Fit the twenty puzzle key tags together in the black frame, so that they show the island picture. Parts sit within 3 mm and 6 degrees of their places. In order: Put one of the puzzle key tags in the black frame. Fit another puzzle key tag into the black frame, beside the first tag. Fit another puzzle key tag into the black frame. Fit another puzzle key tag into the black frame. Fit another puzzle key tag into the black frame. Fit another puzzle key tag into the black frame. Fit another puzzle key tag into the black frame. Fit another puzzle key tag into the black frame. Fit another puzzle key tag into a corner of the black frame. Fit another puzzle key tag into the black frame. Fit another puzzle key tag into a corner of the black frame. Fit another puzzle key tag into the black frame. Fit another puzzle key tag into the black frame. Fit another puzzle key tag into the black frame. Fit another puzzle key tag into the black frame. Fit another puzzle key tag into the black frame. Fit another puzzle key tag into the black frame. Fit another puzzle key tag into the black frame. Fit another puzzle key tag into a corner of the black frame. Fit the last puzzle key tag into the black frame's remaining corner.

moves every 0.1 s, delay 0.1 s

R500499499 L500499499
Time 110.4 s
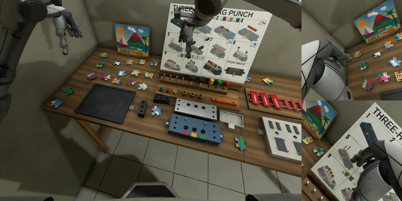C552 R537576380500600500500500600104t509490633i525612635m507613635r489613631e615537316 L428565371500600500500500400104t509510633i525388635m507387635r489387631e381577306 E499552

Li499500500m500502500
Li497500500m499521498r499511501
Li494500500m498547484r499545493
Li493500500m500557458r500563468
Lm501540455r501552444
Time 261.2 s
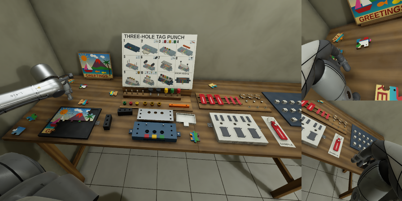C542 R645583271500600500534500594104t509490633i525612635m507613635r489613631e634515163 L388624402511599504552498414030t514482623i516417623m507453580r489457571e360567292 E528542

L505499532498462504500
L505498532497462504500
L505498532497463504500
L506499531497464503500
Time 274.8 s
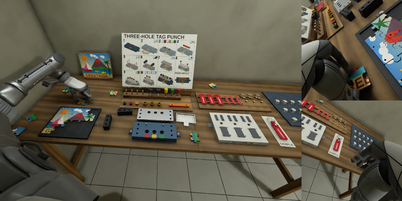C542 R645583271500600500534500594104t509490633i525612635m507613635r489613631e634515163 L402633398500600500400500509020t515476622i517426623m507453580r489457571e377575319 E528542

L500493499t500494499i501506499m500500496r500500497
L500488499t500493499m500500497r500500497
L501484499t500492499i501507498m500500497r500500497
L501484499t500491498i501509497m500500497r500500497
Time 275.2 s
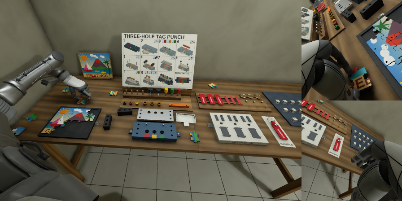C542 R645583271500600500534500594104t509490633i525612635m507613635r489613631e634515162 L402630398500600500400500509020t515475622i518426624m507453575r489457567e377574318 E528542

L500486498t501490498i502510497m500500497r500500497
L500492498500501500500t501490497i502511496m500500497r500499497
L500496499t501489497m500500497
hold
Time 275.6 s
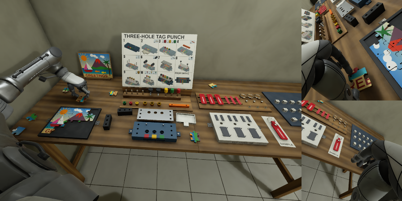C542 R645583271500600500534500594104t509490633i525612635m507613635r489613631e634515163 L402626398500600500400500510020t515475622i518426624m507453571r489456563e376571318 E528542

Lt501489498m500499498r500499498
L499499497500498500500e497495496
L495499486500488500500
L492499474499478500500t501489497m500499499r500499499
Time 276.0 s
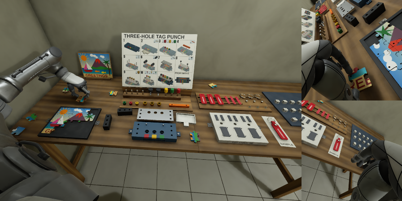C542 R645583271500600500534500594104t509490633i525612635m507613635r489613631e634515162 L402626398500600500400500507020t515475623i518426624m507452569r489455561e376570318 E528542

L491499466498471499500e468493448
L491498464498468499500e472509442
L489499462498466499500e474510435
L488499459498463498500
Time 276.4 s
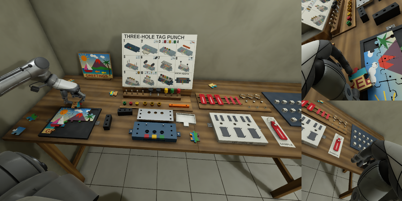C542 R645583271500600500534500594104t509490633i525612635m507613635r489613631e634515163 L398626385501600497406500466021t515475623i518426624m507451568r489454560e363568298 E528542

L488499457499462498500
L488499456499461498500
L488499456499462498500e494512430
L488499457499462498500e506541434
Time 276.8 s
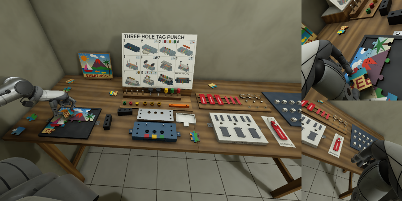C542 R645583271500600500534500594104t509490633i525612635m507613635r489613631e634515163 L393626367505600497438500421021t515475623i518426624m507451568r489454560e355567269 E528542

L488501460499464498500e514551439
L489503462499466498500e517541447
L491506467500471498500e517530457
L493508474500476499500e515524467
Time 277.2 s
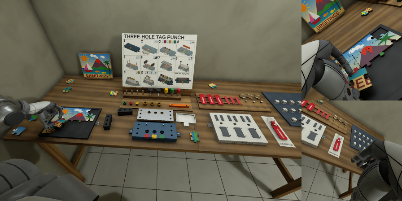C542 R645583272500600500534500594104t509490633i525612635m507613635r489613631e634516163 L388626351509600500484501401021t515475623i518426624m507451568r489454560e359583244 E528542

L496507483499485499500
hold
L499502499500499500500
hold
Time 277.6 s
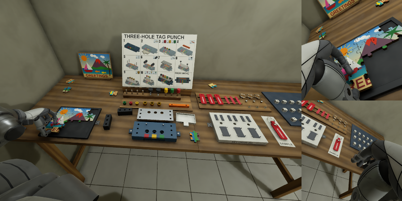C542 R645583272500600500534500594104t509490633i525612635m507613635r489613631e634516163 L387628346510599502503501400021t515475623i518426624m507451568r489454560e363589234 E528542

hold
L500499499
hold
L500500499499500500500
L500501499499500499500
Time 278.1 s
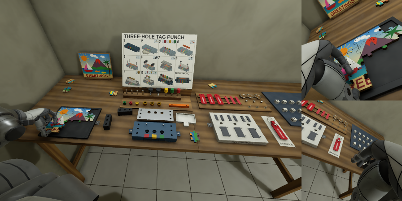C542 R645583272500600500534500594104t509490633i525612635m507613635r489613631e634515163 L387628346510599502503502400021t515475623i518426624m507451568r489454560e363590234 E528542

hold
L499501499
L499501500
L499502500
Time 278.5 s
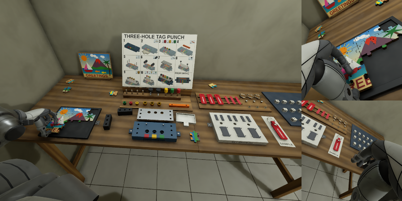C542 R645583272500600500534500594104t509490633i525612635m507613635r489613631e634515163 L387629346511599501503501400021t515475623i518426624m507451568r489454560e363589234 E528542

L500502500
L500502499
L500502499
hold
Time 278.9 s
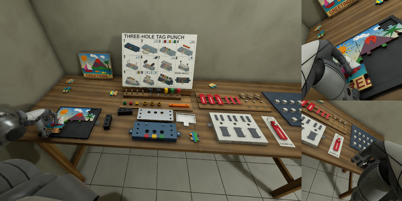C542 R645583272500600500534500594104t509490633i525612635m507613635r489613631e634515163 L387630346511599501503501400021t515475623i518426624m507451568r489454560e363590234 E528542

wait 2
L500500499
L500501499t502492498i501508497
Lt500497499i500503499
Lt500501500i500499500
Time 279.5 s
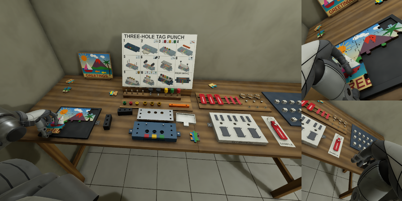C542 R645583272500600500534500594104t509490633i525612635m507613635r489613631e634515163 L387630346511599501503501400021t515475623i518426624m507451568r489454560e363590234 E528542

hold
Lt500502500i500499500
Lt500502500i500498500m500500501r500500501
Lt499503500i499496500m500501504r500501504
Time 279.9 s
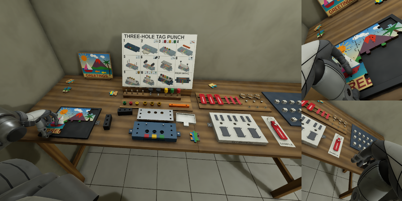C542 R645583272500600500534500594104t509490633i525612635m507613635r489613631e634515163 L387630346511599501503501400022t515476622i518425624m507451568r489454560e363591234 E528542

Lt500501500m500502508r500501506
Li499498499m500501508r500501506
Lm500500506r500501505
Lm500500504r500501504
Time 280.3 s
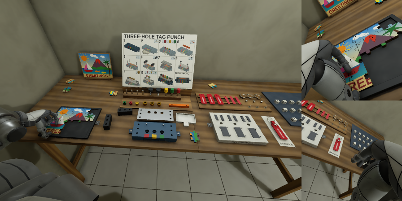C542 R645583272500600500534500594104t509490633i525612635m507613635r489613631e634515163 L387630346511599501503501400025t515478622i517421624m507453576r489455566e363591234 E528542

L499496500r500501503
L500492500t500502500i500498500
L500487499t499504500i499496500m500500501
L500483499r500500501
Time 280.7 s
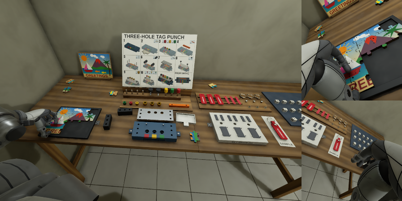C542 R645583272500600500534500594104t509490633i525612635m507613635r489613631e634515163 L387629346511599501502501400025t515478622i517420623m507453580r489456571e363590234 E528542

L499483499e497494503
L500487499e500501503
L500492500e501503502
Le500501501
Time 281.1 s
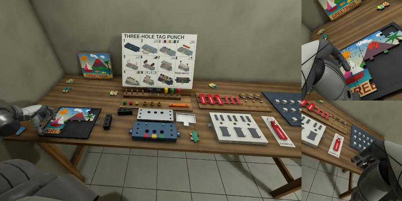C542 R645583272500600500534500594104t509490633i525612635m507613635r489613631e634515163 L387622346511599501503501400030t514481622i516417623m507453580r489456571e362588235 E528542

hold
hold
L512492503500507500500
L527486507500514500500
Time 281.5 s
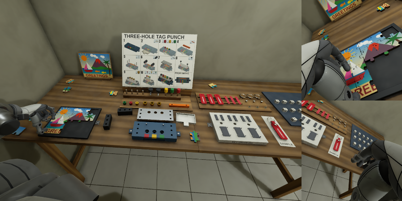C542 R645583272500600500534500594104t509490633i525612635m507613635r489613631e634515163 L387622346511599501503501400030t514482622i516417623m507453580r489456572e362588235 E528542

L542488511500521501500
L551495513500525501500
L555498515500528500500
L555499515500528500500
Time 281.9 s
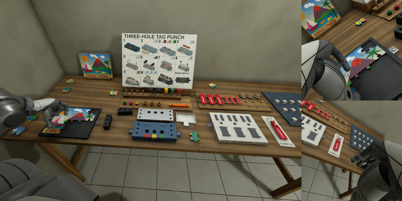C542 R645583272500600500534500594104t509490633i525612635m507613635r489613631e634515163 L403618350509600498475500403030t514482622i516417623m507453580r489456572e358583246 E528542

L554499514500528500500
L555500514501528500500
L555499514501528500500
L556499514501528500500
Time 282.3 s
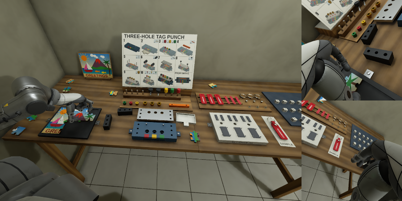C542 R645583272500600500534500594104t509490633i525612635m507613635r489613631e634515163 L423618355507600495443499418030t514482622i516417623m507453580r489456572e356577267 E528542

L556499513501529499500e512482562
L556499511501529499500e518484563
L556498509501528499500e523490561
L556498506502528499500e528500558
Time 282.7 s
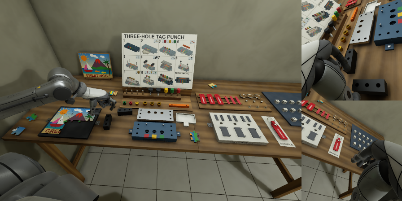C542 R645583271500600500534500594104t509490633i525612635m507613635r489613631e634515163 L449618361503600493412499452030t514482622i516417623m507453580r489456572e361569293 E528542

L556498504502529499500e534513556
L557499501501530499500e540524554
L558498498501530499500e548531552
L558499495501530499500
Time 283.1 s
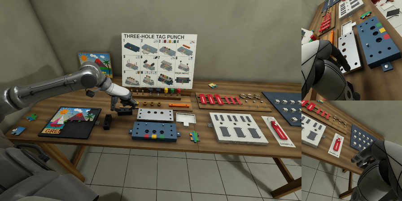C542 R645583271500600500534500594104t509490633i525612635m507613635r489613631e634515163 L472618363500600494400499492030t514482622i516417623m507453580r489456572e375572317 E528542

L557499492501529499500
L556498489501529499500
L556498486501529499500
L555499485501529499500
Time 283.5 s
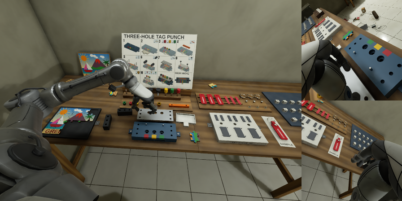C542 R645583271500600500534500594104t509490633i525612635m507613635r489613631e633515162 L496618360498600496406500535030t514482622i516417623m507453580r489456572e398584336 E528542

L554499483501528498500
L553498482501528498500
L553498482501528499500
L553499482501528499500
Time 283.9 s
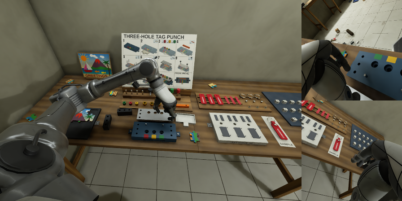C542 R645583271500600500534500594104t509490633i525612635m507613635r489613631e633515162 L516618354498600497425500566030t514482622i516417623m507453580r489456572e424588347 E528542

L553499482501528498500
L552499482501528498500
L551502482501527499500
L547506484501525499500
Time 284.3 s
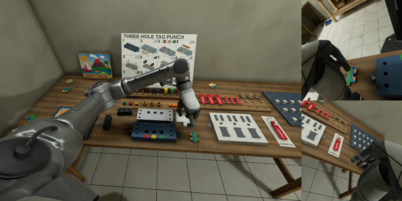C542 R645583271500600500534500594104t509490633i525612635m507613635r489613631e633515162 L542618346499600499463500593030t514482622i516417623m507453580r489456572e454587352 E528542

L533512488500518499500e546492496
L518516493500510499500e523492498
L505512497501504499500e508495500
hold
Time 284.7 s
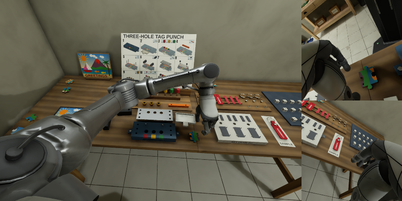C542 R644583271500600500534500594104t509490633i525612635m507613635r489613631e632515162 L556623341499600499490500599030t514482622i516417623m507453580r489456572e473584351 E528542

L498500500500500499500
L499499500
hold
hold
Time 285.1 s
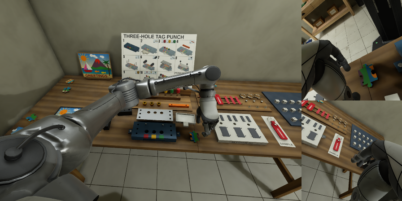C542 R645583271500600500534500594104t509490633i525612635m507613635r489613631e633515162 L557624340500600500491500600030t514482622i516417623m507453580r489456572e474584351 E528542

hold
L497499500
hold
hold
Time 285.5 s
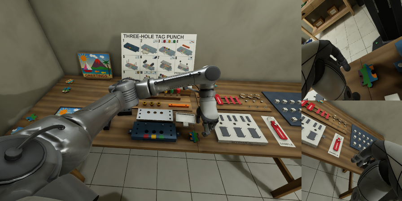C542 R644583271500600500534500594104t509490633i525612635m507613635r489613631e633515162 L557624341500600500491500600030t514482622i516417623m507453580r489456572e474584351 E528542

hold
L494508491500506500500
L491517484500512500500
L492519485500510500500
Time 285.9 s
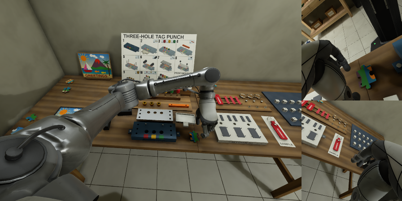C542 R645583271500600500534500594104t509490633i525612635m507613635r489613631e633515162 L555627338500600500496500600030t514482622i516417623m507453580r489456572e474584351 E528542

L495516491500506500500
L497512496
L498507499
hold
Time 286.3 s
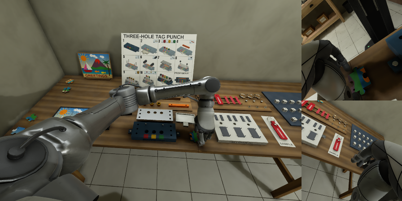C542 R644583271500600500534500594104t509490633i525612635m507613635r489613631e633515162 L554633335500600500504500600030t514482622i516417623m507453580r489456572e474588349 E528542

hold
Lt500498500i500502500
Lt501494500i501505500
Lt501495500
Li501505500
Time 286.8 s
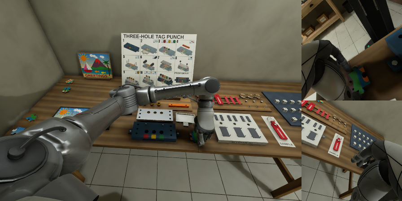C542 R644583271500600500534500594104t509490633i525612635m507613635r489613631e633515162 L554633335500600500504500600027t515479622i517419623m507453580r489456572e474589349 E528542

Li500505500
Lt500496500i500505500
Li500499500
Lt500497499i500503499m500500499r500500499
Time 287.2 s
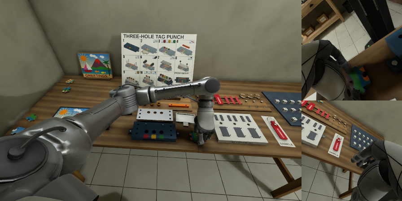C542 R645583271500600500534500594104t509490633i525612635m507613635r489613631e633515162 L554633335500600500504500600021t515476622i517425624m507453580r489456572e474589349 E528542

Lt500496499i501505498m500500497r500500497
L499497500t500497499m500500496
L499494500t500496499i501506499r500500497
L499488499t500495499m500500497r500500497
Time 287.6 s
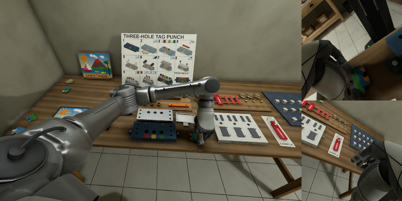C542 R645583271500600500534500594104t509490633i525612635m507613635r489613631e633515162 L554633335500600500504500600020t515475622i517425623m507453577r489456569e474589349 E528542

L498485499t500494499i501507499m500500497r500500497
L498484500t500493499i501508498m500500497r500499497
L499487500t500491498i501509497m500500497
L499492499t500490498i501509497m500500497r500499498
